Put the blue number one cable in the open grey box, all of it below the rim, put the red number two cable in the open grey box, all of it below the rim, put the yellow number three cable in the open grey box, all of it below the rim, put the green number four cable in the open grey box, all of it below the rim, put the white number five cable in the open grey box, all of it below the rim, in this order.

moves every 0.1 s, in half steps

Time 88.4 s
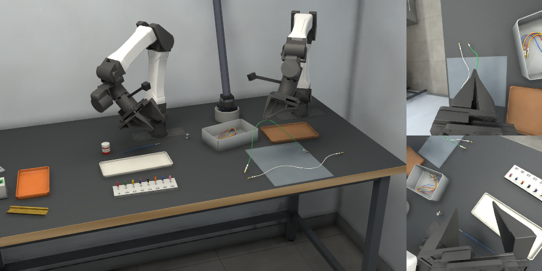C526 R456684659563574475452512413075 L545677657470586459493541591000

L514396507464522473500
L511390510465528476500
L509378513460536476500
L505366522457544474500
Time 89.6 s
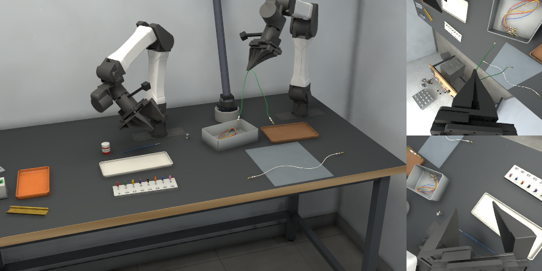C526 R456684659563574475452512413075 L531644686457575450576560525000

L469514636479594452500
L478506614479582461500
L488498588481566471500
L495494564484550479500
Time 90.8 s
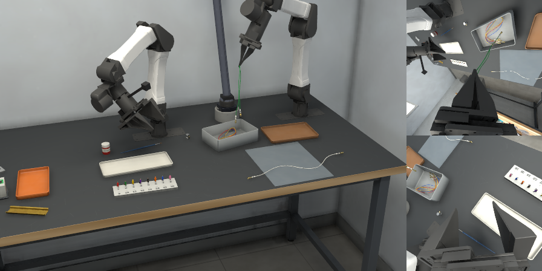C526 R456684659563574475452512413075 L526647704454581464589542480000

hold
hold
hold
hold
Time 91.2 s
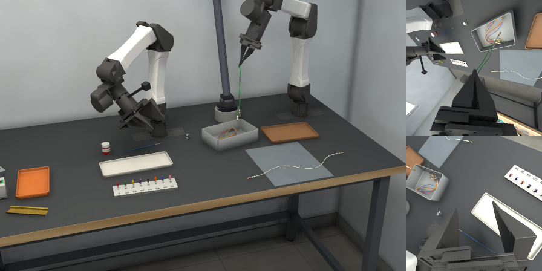C526 R456684659563574475452512413075 L526647704454581464589542480000

hold
hold
hold
hold
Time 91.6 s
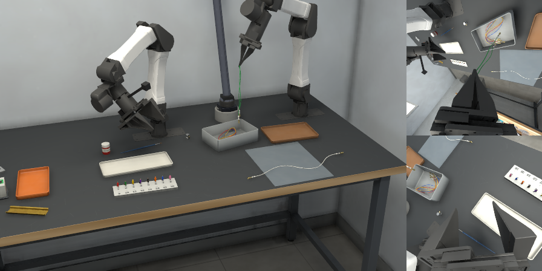C526 R456684659563574475452512413075 L526647704454581464589542480000

hold
hold
hold
L526528475487510489500
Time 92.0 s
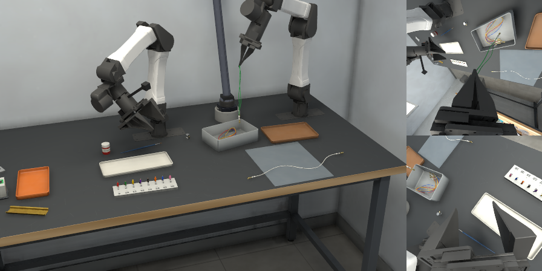C526 R456684659563574475452512413075 L526647704454581464589542480000

L538564445480512481500
L515596418491494487500
L473616400508472497500
L412604393522448515500
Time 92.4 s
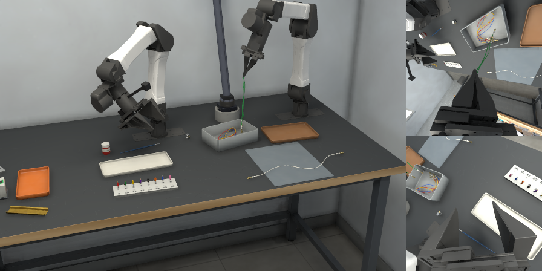C526 R456684659563574475452512413075 L529658698460584464592535481000

L357590388532432531500
L331590386536422535500
L323582384537418538500
L316558375526422546500
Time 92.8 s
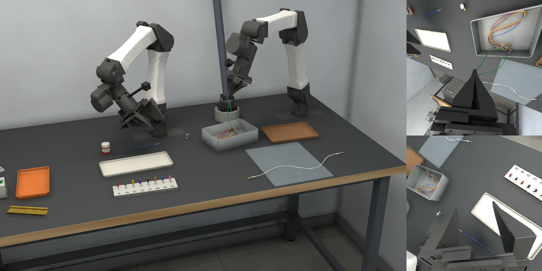C526 R456684659563574475452512413075 L512673685463587467589543514000

L317542368517430553500
L333544372508444548500
L358552390499466535500
L404556437488508507500
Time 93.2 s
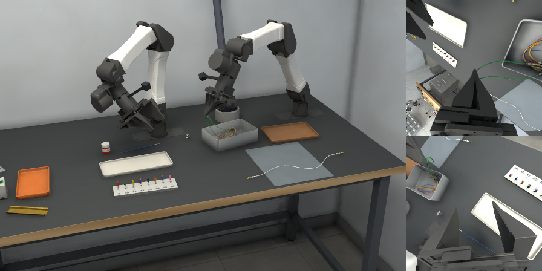C526 R456684659563574475452512413075 L492680670457582462575555536000

L451552491476554477500
L497538538464596451500
L530526570453630432500
L551518587451648423500
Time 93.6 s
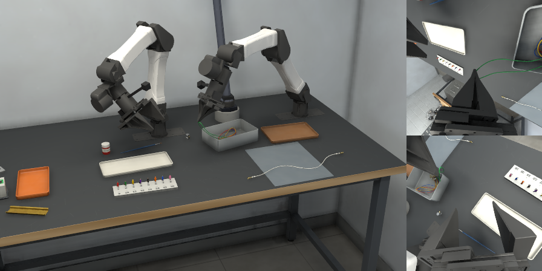C526 R456684659563574475452512413075 L488684671457583464588548505000

L557520588451658418500
L552516581447660421500
L539510570441660429500
L528506561436658440500
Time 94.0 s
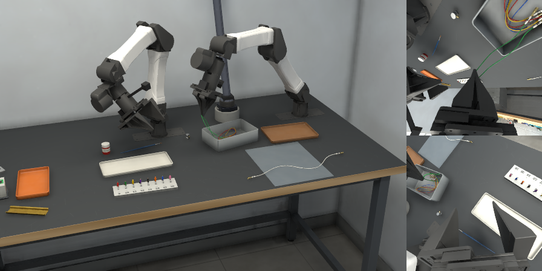C526 R456684659563574475452512413075 L492685682461588471580516442000

L517500555429658450500
L521490562428658456500
L521472562425658466500
L522462551420658472500
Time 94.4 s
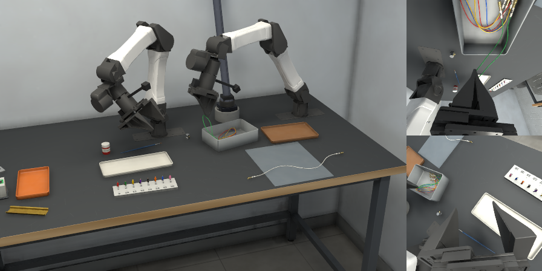C526 R456684659563574475452512413075 L496689693464590476528486405000

L531474542421660475500
L565518541439666466500
L598566541460670454500
L616598541483670449500
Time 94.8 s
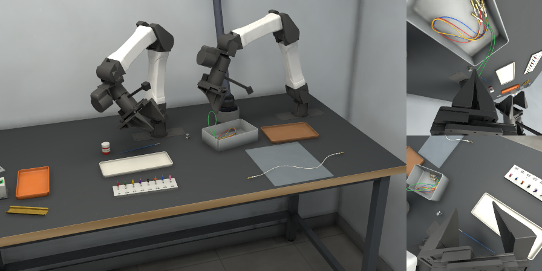C526 R456684659563574475452512413075 L506691701463590480463465414000

L623616540502662450500
L623618531526628457500
L619608520539588466500
L592582507534552476500
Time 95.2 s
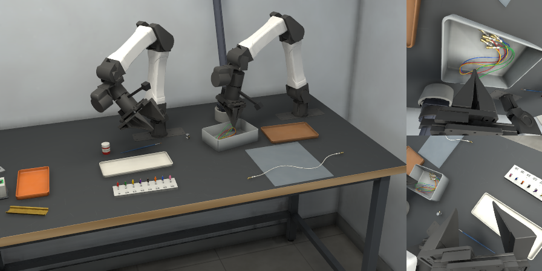C526 R456684659563574475452512413075 L522707704478598503419483443000

L563562495523528485500
L539550497
hold
hold
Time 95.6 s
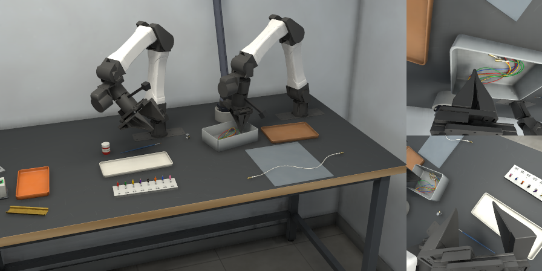C526 R456684659563574475452512413075 L528712702483598510415490448000

hold
hold
hold
hold
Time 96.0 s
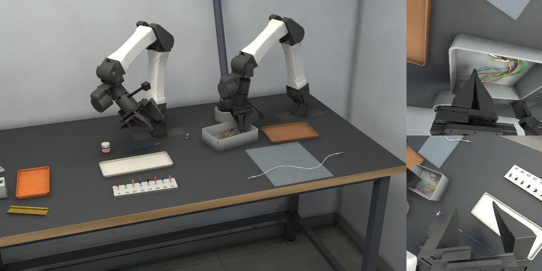C526 R456684659563574475452512413075 L528712702483598510414490449000

hold
hold
hold
hold
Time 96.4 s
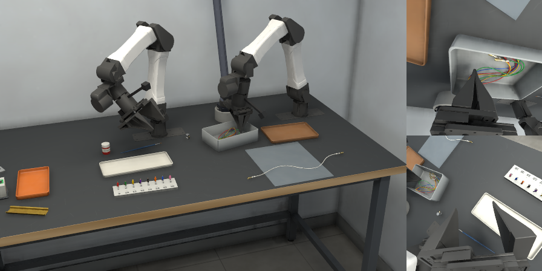C526 R456684659563574475452512413075 L528712702483598510414490449000

hold
hold
hold
hold
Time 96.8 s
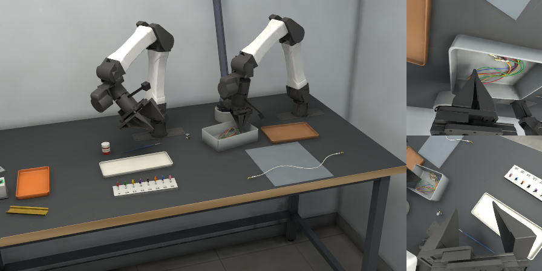C526 R456684659563574475452512413075 L528712702483598510414490449000

hold
L509514504506500496518
hold
L509510504505498498500
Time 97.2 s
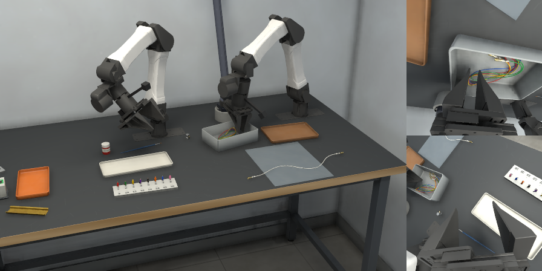C526 R456684659563574475452512413075 L528712702483598510414490449018

L509494504506484501500
L509472504506462505500
L510434503511424514500
L510394498515388523513
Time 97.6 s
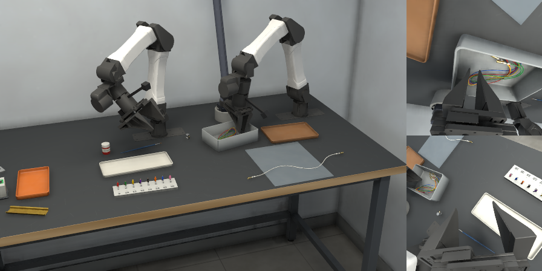C526 R456684659563574475452512413075 L529711702482598510421491439018

L513366486522356528500
L516356472526334533500
L527378458537322529500
L546416451549316522500
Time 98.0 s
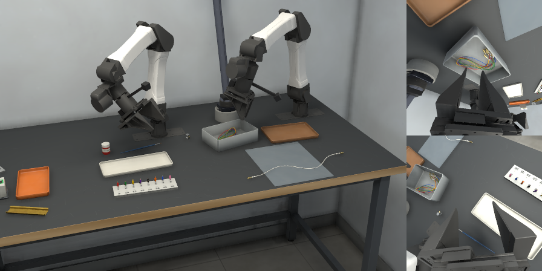C526 R456684659563574475452512413075 L531694697464593499473489404031

L559454442562314515500
L566478432570316512500
L566498423575318510500
L565514418579320512500
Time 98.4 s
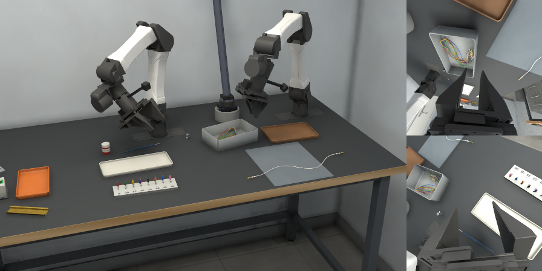C526 R456684659563574475452512413075 L540689685461592492546512412031

L565520418581320513500
L563516417580322515500
L561512412579322516500
L558510408578322518500
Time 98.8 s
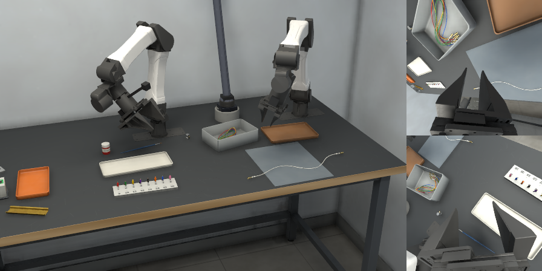C526 R456684659563574475452512413075 L551693673462592491590534473031

L558510404580324519500
L559512402581324522500
L562514397582324524500
L563514393582322524500
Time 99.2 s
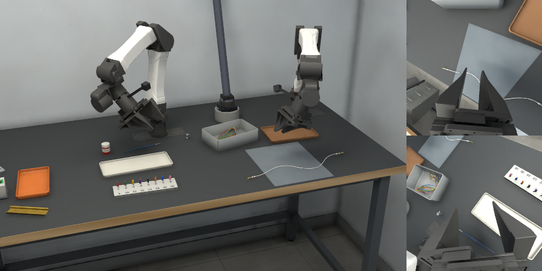C526 R456684659563574475452512413075 L561695660462592491579538548031

L564518391583322525500
L565522389583326527500
L555538400574346525500
L548554416562372524500
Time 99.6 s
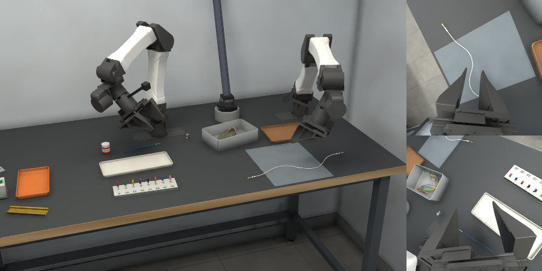C526 R456684659563574475452512413075 L571698646459591491524521595031

L532572440547408518500
L518582458531438515500
L508574470
L501566485
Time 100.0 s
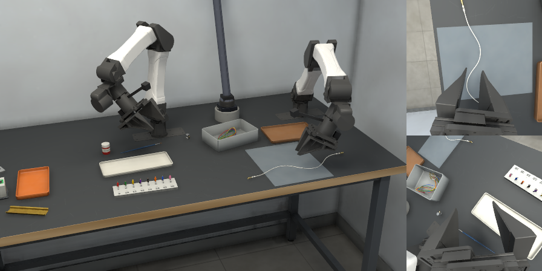C526 R456684659563574475452512413075 L574705641458590491495507600031

hold
hold
hold
hold
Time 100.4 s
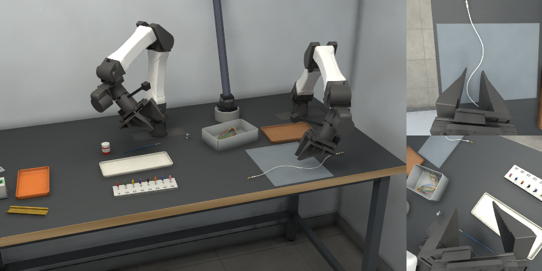C526 R456684659563574475452512413075 L574708640457590490492507599031

L496532500
L491544505
L488558507
L484566510
